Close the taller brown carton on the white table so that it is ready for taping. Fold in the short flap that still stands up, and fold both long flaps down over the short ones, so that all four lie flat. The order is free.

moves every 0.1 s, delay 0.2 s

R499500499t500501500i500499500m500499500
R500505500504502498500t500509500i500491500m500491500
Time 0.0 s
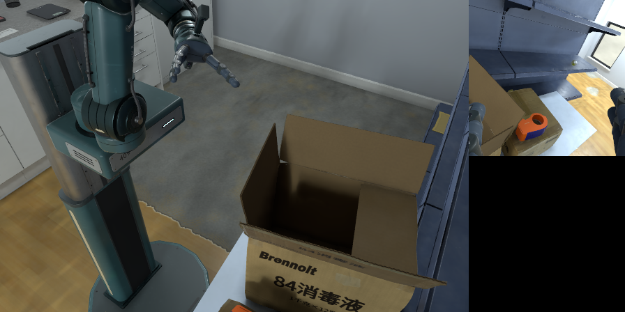C542 R487588394531516406414464465106t500437622i510562623m490562623e447548403

R502512501511504495500t500512500i500488500m500488500
R504517502515505494500t500511499i500489499m500489499
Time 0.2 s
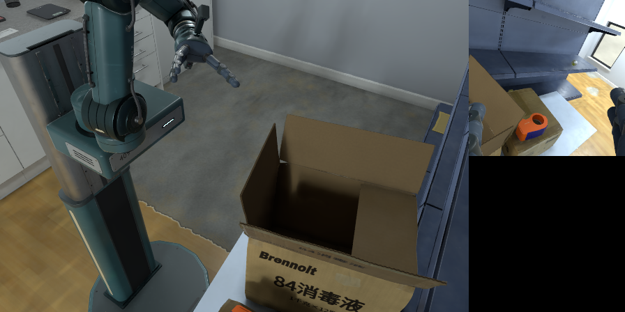C542 R487589394530518406413466465106t500439623i510559624m490559624e447548404

R504518501516506494500t500508499i500490499m500490499
R504518501516506494500t500506500i500489500m500489500
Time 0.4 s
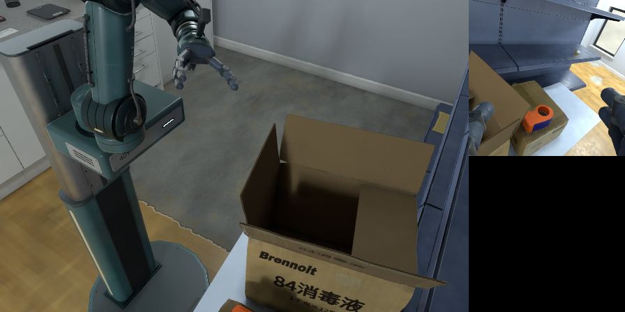C542 R488593395528527408410473465089t500448623i510551624m490551624e448548404

R503518502517506493500t500506500i500488500m500488500
R503518502517506493500t500506500i500488500m500488500
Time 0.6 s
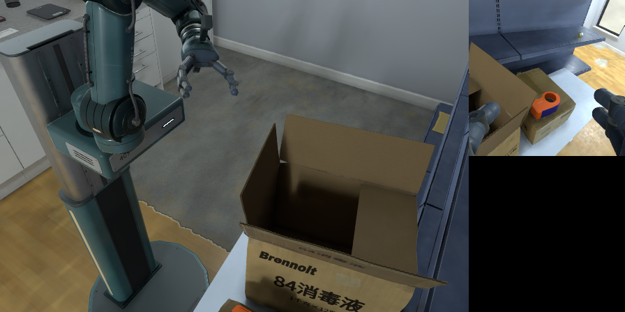C542 R489596395525535410408480466081t500451622i510547623m490547623e448548404

R504518501516506494500t500507500i500488500m500488500
R504519501516506494500t500508500i500488500m500488500
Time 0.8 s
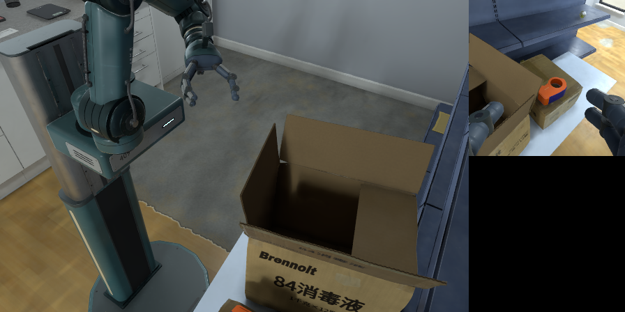C542 R490601396523547415405491470068t500455622i510538623m490537623e448548402

R504519502517506494500t500509500i500488500m500488500
R504518502517506494500t500509500i500488500m500488500
